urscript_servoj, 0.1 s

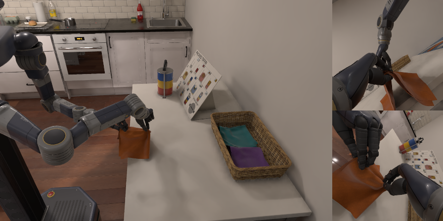R joints 20 77 -82 60 99 -58 -63, 606 -10 940, 24 0 -97, 0 100 0, 0, tips 17 45 122, 24 55 125, 6 55 125, -10 43 56, -22 41 51. L joints 84 12 -125 103 110 25 -102, 505 -9 945, 77 -26 -58, -55 19 -81, 0, tips 15 -37 125, 24 -50 126, 9 -51 126, -10 -43 56, -22 -42 51. Torso joints 592. Base. Camera 635 -859 1604, 6 83 -55, 100 -7 0
servoj([0.3511, 1.3410, -1.4397, 1.0510, 1.7267, -1.0053, -1.0957]) # right
rq_move(255) # right
set_thumb([0.017, 0.045, 0.122]) # right
set_index([0.024, 0.055, 0.125]) # right
set_middle([0.006, 0.055, 0.125]) # right
set_ring([-0.010, 0.043, 0.056]) # right
set_little([-0.022, 0.041, 0.051]) # right
servoj([1.4582, 0.2125, -2.1799, 1.8046, 1.9194, 0.4312, -1.7724]) # left
rq_move(255) # left
set_thumb([0.015, -0.037, 0.125]) # left
set_index([0.024, -0.050, 0.126]) # left
set_middle([0.009, -0.051, 0.126]) # left
set_ring([-0.010, -0.043, 0.056]) # left
set_little([-0.022, -0.042, 0.051]) # left
set_torso([0.592])
set_base([0.000, 0.000, 0.0000])

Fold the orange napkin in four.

servoj([0.3728, 1.3644, -1.4254, 1.0880, 1.7171, -1.0163, -1.0771]) # right
set_thumb([0.018, 0.058, 0.117]) # right
set_index([0.022, 0.047, 0.122]) # right
set_middle([0.006, 0.048, 0.121]) # right
set_little([-0.021, 0.041, 0.052]) # right
servoj([1.4084, 0.1652, -2.1118, 1.8500, 2.0894, 0.4574, -1.9904]) # left
set_thumb([0.018, -0.062, 0.116]) # left
set_index([0.021, -0.039, 0.121]) # left
set_middle([0.005, -0.039, 0.120]) # left
set_little([-0.021, -0.041, 0.052]) # left
